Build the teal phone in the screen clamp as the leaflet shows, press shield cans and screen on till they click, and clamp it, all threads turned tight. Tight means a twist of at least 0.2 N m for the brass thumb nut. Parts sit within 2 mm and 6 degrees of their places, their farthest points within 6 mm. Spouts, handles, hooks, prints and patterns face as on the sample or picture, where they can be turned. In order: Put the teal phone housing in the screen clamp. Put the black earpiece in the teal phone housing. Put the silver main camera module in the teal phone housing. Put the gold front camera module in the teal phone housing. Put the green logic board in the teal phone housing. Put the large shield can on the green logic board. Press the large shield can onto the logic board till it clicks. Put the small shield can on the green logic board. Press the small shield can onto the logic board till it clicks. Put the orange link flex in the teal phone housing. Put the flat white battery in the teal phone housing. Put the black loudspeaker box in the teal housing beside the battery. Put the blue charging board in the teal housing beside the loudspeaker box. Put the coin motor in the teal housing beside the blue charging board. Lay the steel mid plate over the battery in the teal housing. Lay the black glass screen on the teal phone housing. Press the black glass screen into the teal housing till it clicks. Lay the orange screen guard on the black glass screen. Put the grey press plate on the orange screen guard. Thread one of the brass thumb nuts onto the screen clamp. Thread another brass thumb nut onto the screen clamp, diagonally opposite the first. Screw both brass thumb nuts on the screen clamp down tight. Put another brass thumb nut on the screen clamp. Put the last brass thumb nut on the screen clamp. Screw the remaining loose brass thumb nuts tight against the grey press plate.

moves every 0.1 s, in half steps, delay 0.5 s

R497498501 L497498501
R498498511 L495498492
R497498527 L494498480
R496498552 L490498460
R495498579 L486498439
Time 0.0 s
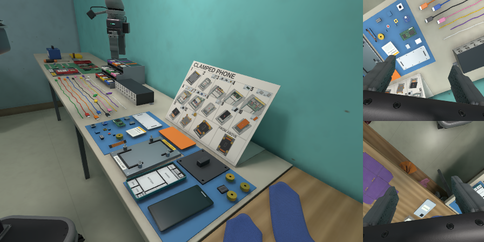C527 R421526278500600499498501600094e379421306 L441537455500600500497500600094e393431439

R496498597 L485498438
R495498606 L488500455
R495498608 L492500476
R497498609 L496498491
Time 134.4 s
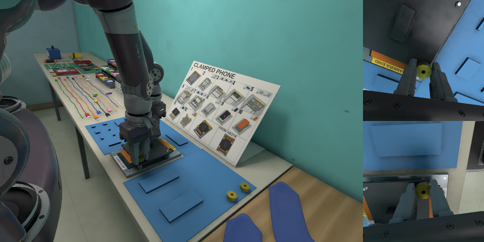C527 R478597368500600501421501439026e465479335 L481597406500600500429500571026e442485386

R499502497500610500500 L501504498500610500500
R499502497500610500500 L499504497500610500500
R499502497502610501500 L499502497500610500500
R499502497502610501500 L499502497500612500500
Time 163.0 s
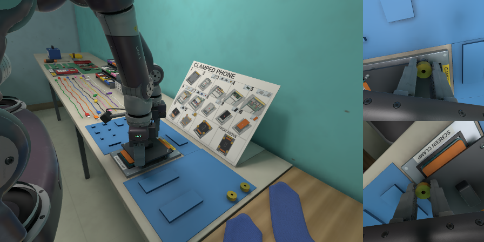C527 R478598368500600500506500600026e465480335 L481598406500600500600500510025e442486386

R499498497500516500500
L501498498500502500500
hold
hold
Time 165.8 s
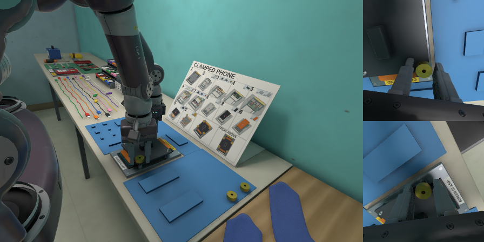C527 R478598368500600500411500455035e465480335 L482598406500600500446500584035e442486386

R499498497500526500500 L499498497500524500500
R499498497500570500500 L499498497500568500500
R499498497500600500500 L499498497500598500500
R499498497500608500500 L499498497500606500500
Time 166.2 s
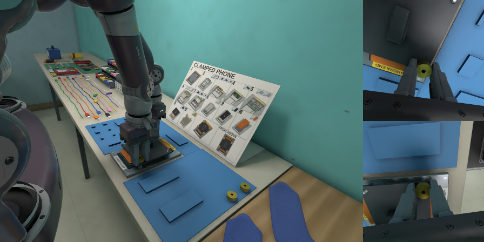C527 R478598368500600500429500429025e465480335 L482598406500600500423500564025e442486386

R499498497500610500500 L499498497500608500500
R499498497500612500500 L499498497500608500500
R499498497500612500500 L499498497500608500500
R499498497500610500500 L499498497500608500500
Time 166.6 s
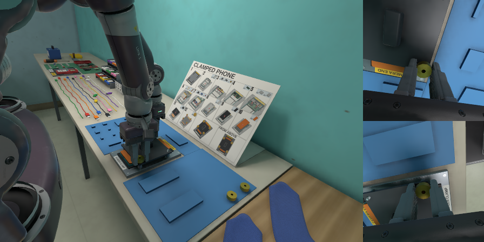C527 R478598368500600501410500457025e465480335 L482598406500600500448500585025e442486386

R499498497500610500500 L499498497500608500500
R499498497500610500500 L501498498500608500500
R498498499500610500500 L501498498500608500500
R498498499500612500500 L501498498500610500500
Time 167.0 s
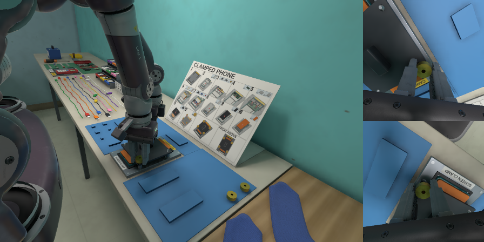C527 R478598368500600501407500538025e465480335 L482598406500600500525500597025e442486386

R498498499500612500500 L501498498500610500500
R498498499500612500500 L501498498500610500500
R499498497500598500500 L500498500500596500500
R499500497500570500500 L500498500500570500500
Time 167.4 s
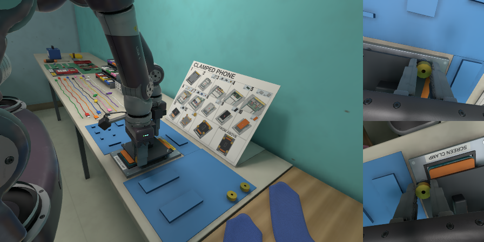C527 R478598368501600501464500593025e465480335 L481598406500600500587500549025e442486386

R499500497500542500500 L501498498501542498500
L501498498501518498500
hold
R499500497500504500500
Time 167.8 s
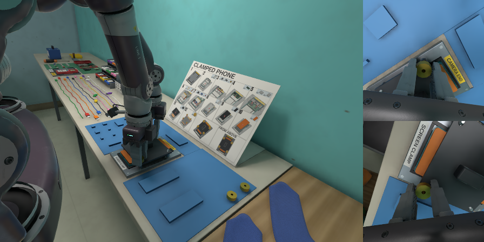C527 R478598368501600500544500590025e465480335 L481598406500600500596500472026e442486386

hold
hold
R499500497500532500500 L501498498500532500500
R499500497500556500500 L501498498500556500500
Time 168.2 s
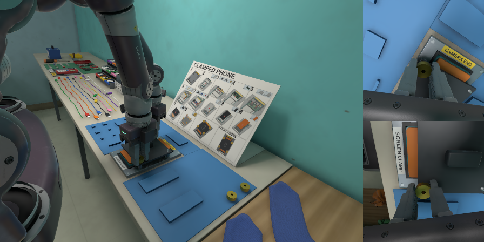C527 R478598368500600500564500577024e465480335 L481598406500600501586500449024e442486386

R499498497500544500500 L501498498500544500500
hold
hold
hold
R498498499500502500510 L499498497500502500510
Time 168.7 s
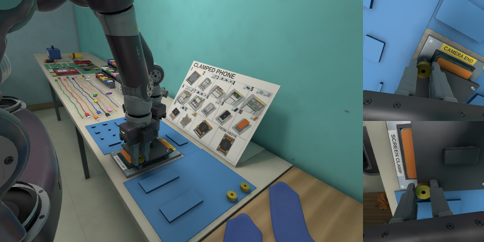C527 R478598368500600500575500566026e465480335 L481598406500600500578500437025e442486386

R498498499500502500509
hold
hold
R501490498 L498492499500498500500
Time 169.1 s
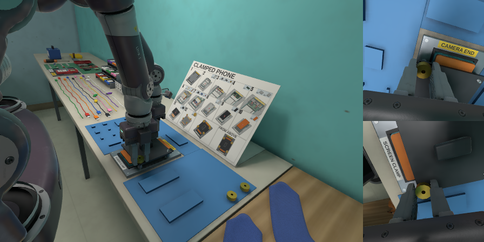C527 R478598368500600500583500556026e465480335 L482598406500600500569500428025e442486386

R502474497500498500500 L496478500500494500500
R515460491501488498500 L490466505500478500500
R538456484501474498500 L477460514500456500500
R562466477500462500500 L470466521500436500500
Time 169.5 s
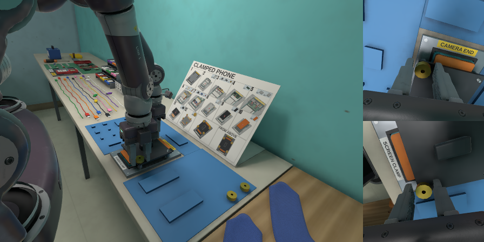C527 R478598368500600500583500556035e465480335 L482598406500600500569500427035e442486386

R578484471499454502500 L466480524500426500500
R585496471500450500500 L465492525500424500500
R589500469500448500500e524504492 L462498526500422500500e487488518
R587500467498446499500e548508488 L462498526500420500500e494492510
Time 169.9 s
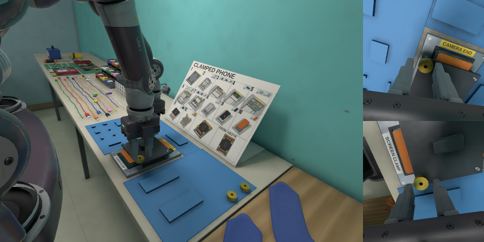C527 R482591366501600500577499563035e466476330 L479592408500600500580500441035e438482385

R587498467499446497500 L463498524502422501500
R587500467499448497500 L463498524502422501500
R587500467499448497500 L462498526500422500500
R589500469500446500500 L462498526500422500500
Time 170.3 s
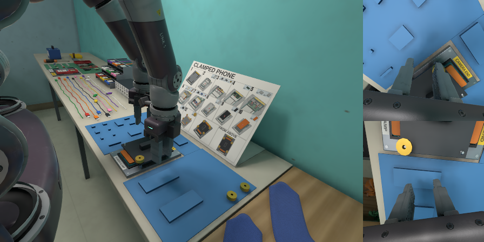C527 R500589360500600501550500587035e475476326 L472589413501600500600499494035e433479388

R589502469500446500500 L463498524499422502500
R584506468499450497500 L463498524499422502500
R578516471499452497500 L462500526502420501500
R565524475499460497500 L461500525502420501500
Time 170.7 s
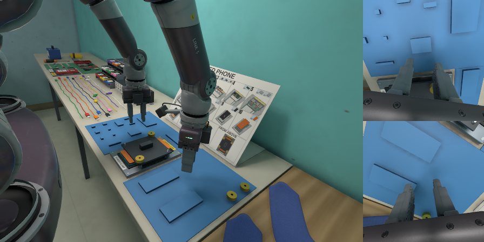C527 R519589353500600500513500599035e486478322 L464589419501600500586499551035e429477392

R548534481499470497500 L463500524500422500500
R531538489499480497500 L466502524500428500500
R516538494 L471506520500440500500
R507528497500496500500 L477512514500454500500
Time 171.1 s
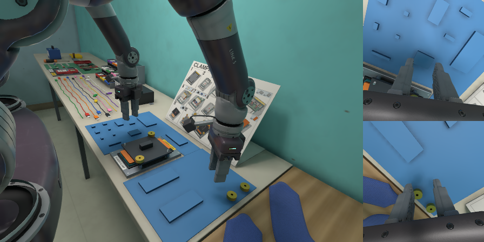C527 R537590346500600500475500597035e496483319 L456589425500600500543500590035e425476395

R501514498 L485516509502470501500
L490512505502484501500
L494504501500494500500
L498500499
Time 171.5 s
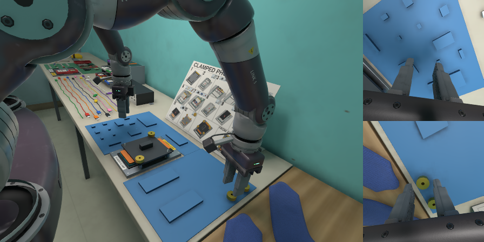C527 R544598343500600500460500592035e503491319 L449590430501600500491500600035e422477398

L499498497500500500500
hold
L498498499
R498504499
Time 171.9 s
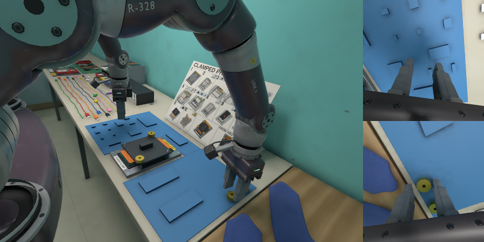C527 R545600343500600500459500591035e503492320 L447593432500600500476500597035e421478400

R498512499
R498520499501502498500
R498522499
R497516501
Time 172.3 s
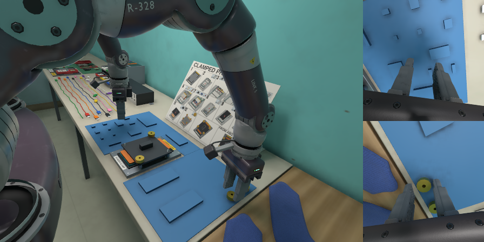C527 R545600343500600500459500591035e503492320 L447593432500600500476500597035e421478400

hold
R498500499500500500465
hold
hold
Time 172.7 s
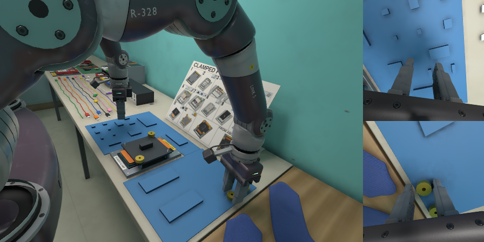C527 R545604343501600500460500592035e504494320 L447593432500600500476500597035e421478400

hold
R498488499
R497472501
R484452506500490500500
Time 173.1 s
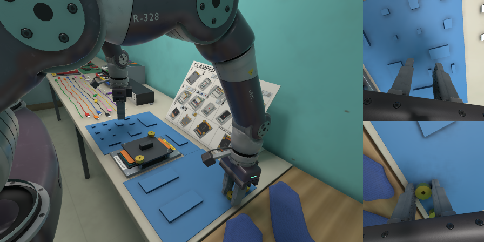C527 R544605343501600500460500592025e505495321 L447593432500600500476500597035e421478400

R463434517500478500500
R445436527500466500500
R430454536499454502500
R420476540499448502500
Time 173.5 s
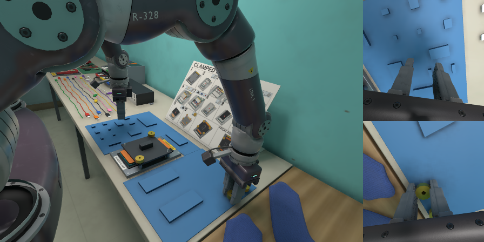C527 R544603343501600500460500592025e504493320 L447593432500600500476500597035e421478400

R417492542499446502500
R417498542499446502500
R417498542502446501500
R417498542502446501500
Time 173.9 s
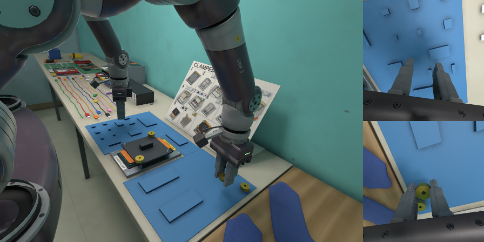C527 R536592348502600500443501582025e497485320 L447593432500600500476500597035e421478400

R417500542501446503500
R417500542499446502500
R417500542500446500500
R417500542502444501500
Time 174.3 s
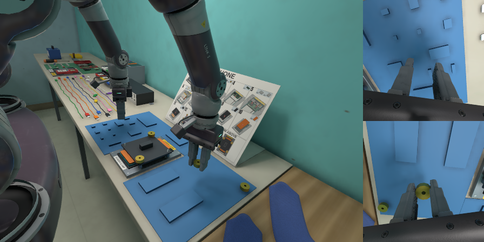C527 R517590359501600500413501550025e485480326 L447593432500600500476500597035e421478400

R417498542501444503500
R417498542501446503500
R417500542502446501500
R418502540502446501500
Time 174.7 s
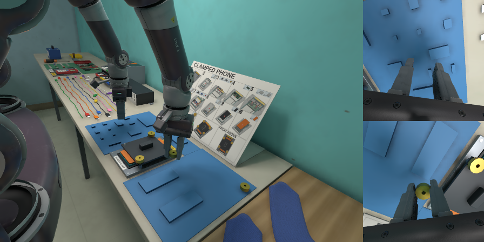C527 R501590367501600500401501517025e477479330 L447593432500600500476500597035e421478400

R418502540500446500500
R424506537499450502500
R436512533501458503500
R453520522502470501500
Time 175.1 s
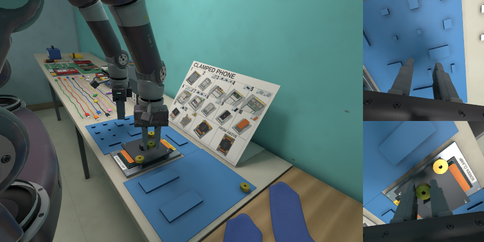C527 R481590378501600500404501471025e465479337 L447593432500600500476500597035e421478400

R470524514502480501500
R484520506502488501500
hold
R497500498
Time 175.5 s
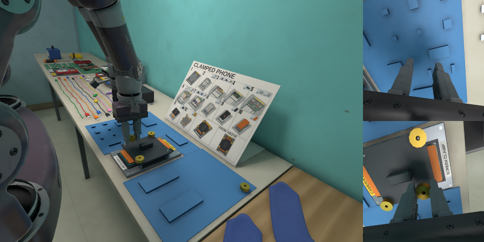C527 R466592387501600500420500439025e457482342 L447593432500600500476500597035e421478400

hold
hold
hold
hold
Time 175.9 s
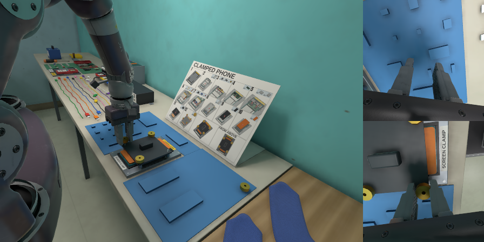C527 R462596389501600500427501432025e455485345 L447593432500600500476500597035e421478400

hold
R502500497
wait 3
R499500497
R502504497
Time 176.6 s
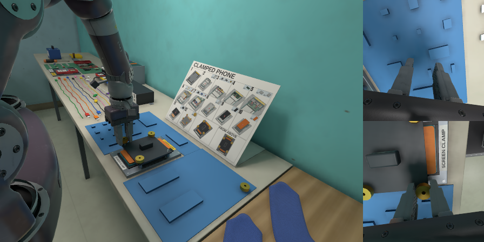C527 R461596389500600501427501432025e455485345 L447593432500600500476500597035e421478400

R502506497
R499506497500508500500
R499502497500544500500
R499502497500582500500
R499502497500602500500
R499502497500608500500
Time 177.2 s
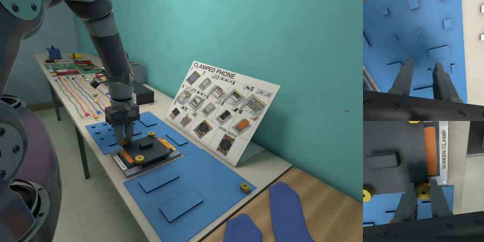C527 R462597389500600500427501432025e455486345 L447593432500600500476500597035e421478400

R499502497500608500500
R499502497500606500500
R501502498500608500500
R501502498500604500500
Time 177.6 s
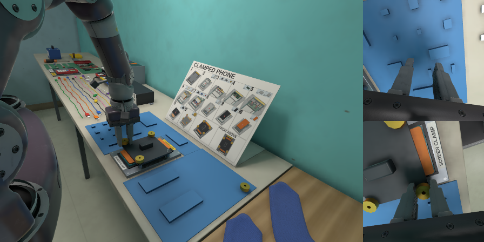C527 R462597389501600500406501467024e455486345 L447593432500600500476500597035e421478400

R501502498500580500500
R501502498502554501500
R501502498503528499500
R502502497501510498500
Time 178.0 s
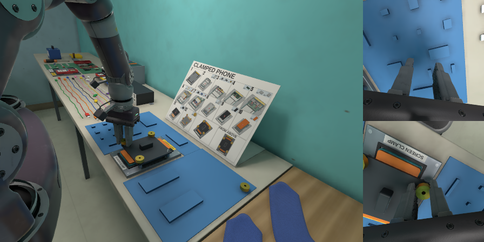C527 R462597389501600500410500544024e455486345 L447593432500600500476500597035e421478400

R502502497500502500500
hold
hold
R502502497500500500511
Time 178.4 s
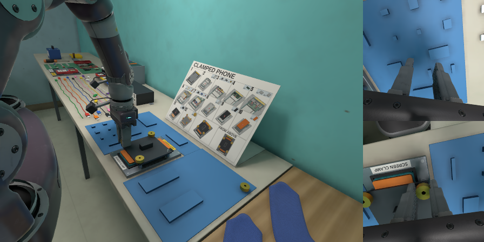C527 R462597389500600500442500581024e455486345 L447593432500600500476500597035e422478400

hold
hold
hold
R498496499 L499496497500498500500
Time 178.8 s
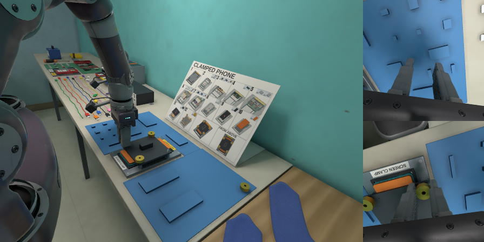C527 R462597389500600500445500584024e455486345 L447593432500600500476500597035e422478400

R499482497 L500488493500492500500
R505466496 L504480486500482500500
R527454487500498500500 L509480470500460500500
R552452478500494500500 L514482459500440500500
